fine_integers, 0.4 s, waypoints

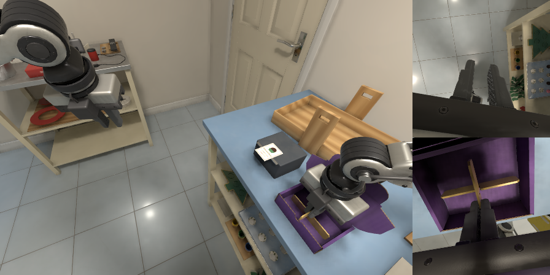R 333 -234 63, 0 0 -100, -86 -51 0, 2. L 412 260 245, 31 6 -95, 19 -98 0, 20. Base. Camera 121 9 512, 70 8 -71, 11 -99 0
33304,-23444,6288,27241,-15611,-41,205,41235,26028,24499,-30592,-2954,-4888,1989,0,0,0

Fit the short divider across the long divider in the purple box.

33277,-23469,4818,27238,-15613,-27,340,41238,26026,24504,-30591,-2955,-4889,1989,-1,2,-4
